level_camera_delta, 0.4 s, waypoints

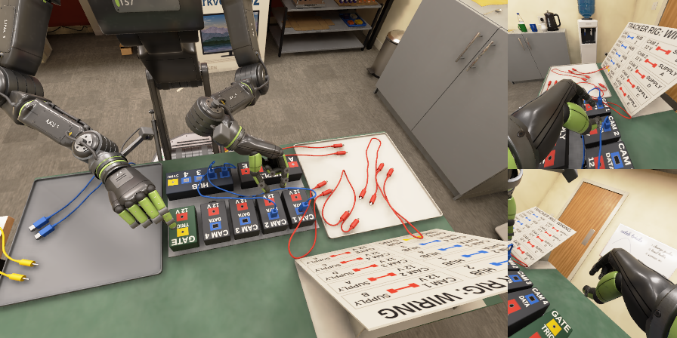R -147 460 182, 56 67 -50, 46 -74 -48, 13, tips 15 27 124, 15 67 125, 6 44 74, -10 40 66, -21 39 60. L 72 486 287, 29 78 -55, -94 12 -32, 13, tips 15 -27 124, 15 -66 125, 6 -43 74, -10 -40 66, -21 -39 60. Base. Camera 625, 4 82 56, 100 -5 0

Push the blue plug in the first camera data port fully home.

R501500500500500500501t500500499i501500500m500500500r500500499l500500500 L563512513493510509501t500500500i500500500m500500501l500500500
